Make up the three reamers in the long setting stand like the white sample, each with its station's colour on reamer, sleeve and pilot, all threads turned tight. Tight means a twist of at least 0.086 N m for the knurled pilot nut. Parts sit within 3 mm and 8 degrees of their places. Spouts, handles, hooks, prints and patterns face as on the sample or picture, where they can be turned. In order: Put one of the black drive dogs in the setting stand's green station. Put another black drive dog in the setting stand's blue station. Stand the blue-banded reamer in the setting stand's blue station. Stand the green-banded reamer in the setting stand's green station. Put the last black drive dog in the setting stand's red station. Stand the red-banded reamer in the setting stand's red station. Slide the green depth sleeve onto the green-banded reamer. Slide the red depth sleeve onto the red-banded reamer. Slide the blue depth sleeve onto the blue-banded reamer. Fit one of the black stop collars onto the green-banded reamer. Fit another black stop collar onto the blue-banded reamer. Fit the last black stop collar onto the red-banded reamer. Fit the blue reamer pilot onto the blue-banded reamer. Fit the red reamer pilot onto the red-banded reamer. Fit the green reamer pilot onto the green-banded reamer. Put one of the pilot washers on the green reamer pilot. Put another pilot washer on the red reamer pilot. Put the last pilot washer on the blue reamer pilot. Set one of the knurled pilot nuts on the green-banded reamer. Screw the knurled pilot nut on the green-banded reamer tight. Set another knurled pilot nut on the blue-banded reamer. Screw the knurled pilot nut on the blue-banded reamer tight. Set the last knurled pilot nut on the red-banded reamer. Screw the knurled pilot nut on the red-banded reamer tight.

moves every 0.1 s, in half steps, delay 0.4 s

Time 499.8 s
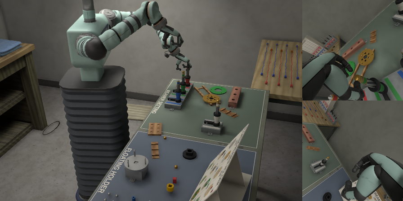C529 R519639619500600500600500492014t514521591i514558592m505536562e438623583 L540717728500600500401500513015t514481590i514442591m505464563e493655801

L498504501
L498502501
L499502502
L499504502
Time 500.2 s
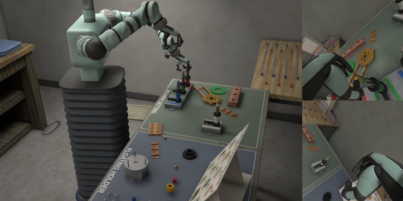C529 R519639619500600500600500492014t514521591i514558592m505536562e438623583 L541718729500600500401500513013t514479590i514443591m505464562e492656801

hold
hold
Lt500499500i500501500
Lt501495500i501505500
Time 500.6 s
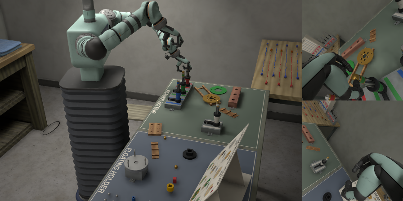C529 R519639619500600500600500492014t514521591i514558592m505536562e438623583 L541720729500600500401500513013t514479590i514443591m505464562e492657800

hold
Li500505500
Li500505500
Lt500498500i500505500
Li501505500
Lt500500499i501501499
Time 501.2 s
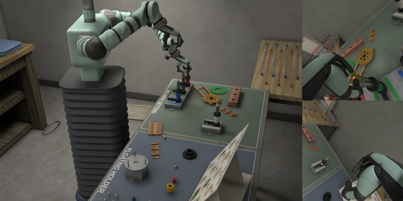C529 R519639619500600500600500492014t514521591i514558592m505536562e438623583 L541720729500600500401500513008t515475590i515447591m505464562e492657800

Lt500494496i501507496m500500499
Lt501487493i502512492m500500497
L498498501500504500500t502485492i503514491e501494502
L496498501500538500500t502485492i503515491m500500497e494486518
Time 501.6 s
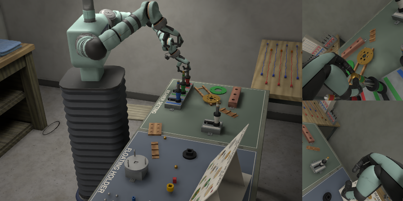C529 R519639619500600500600500492014t514521591i514558592m505536562e438623583 L541720729500600500401500513005t515475591i515451592m505464562e492657800

L496498501500580500500t502484492m500500497
L497498505500596500500t501484492
L499498504498594501500m500500497
L499500504498588501500
